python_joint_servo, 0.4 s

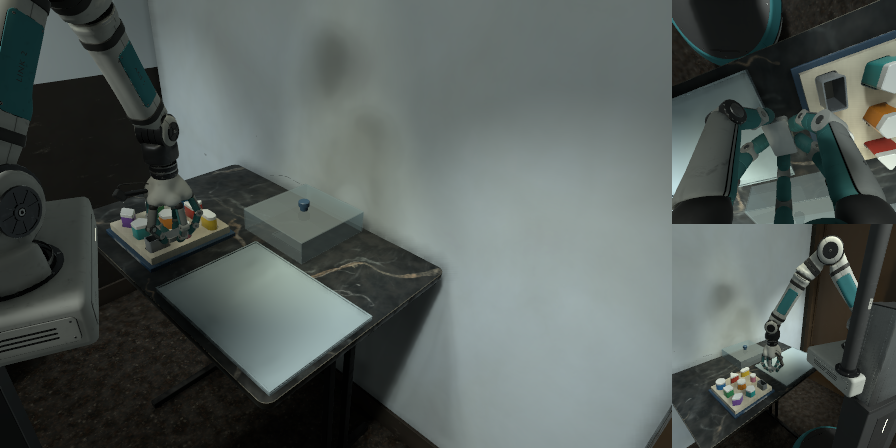R joints -54 26 126 -1 28 16, 308 335 858, 1 0 -100, 78 63 0, 41, tips 0 -32 146, 19 -6 145, 12 17 146, -20 27 146, -24 -8 146. Torso joints 681. Base. Camera 255 -662 1455, 37 77 -51, 91 -41 4
arm.servo_j([-0.936, 0.454, 2.196, -0.015, 0.490, 0.271])
arm.gripper.move(0.041)
arm.move_thumb(0.000, -0.032, 0.146)
arm.move_index(0.019, -0.006, 0.145)
arm.move_middle(0.012, 0.017, 0.146)
arm.move_ring(-0.020, 0.027, 0.146)
arm.move_little(-0.024, -0.008, 0.146)
torso.move(0.681)
base.move(0.000, 0.000, 0.000)

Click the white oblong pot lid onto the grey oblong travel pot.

arm.servo_j([-1.085, 0.523, 2.083, -0.001, 0.531, 0.400])
arm.gripper.move(0.026)
arm.move_thumb(0.000, -0.023, 0.142)
arm.move_index(0.007, -0.005, 0.140)
arm.move_middle(0.003, 0.008, 0.140)
arm.move_ring(-0.013, 0.015, 0.141)
arm.move_little(-0.009, -0.003, 0.139)
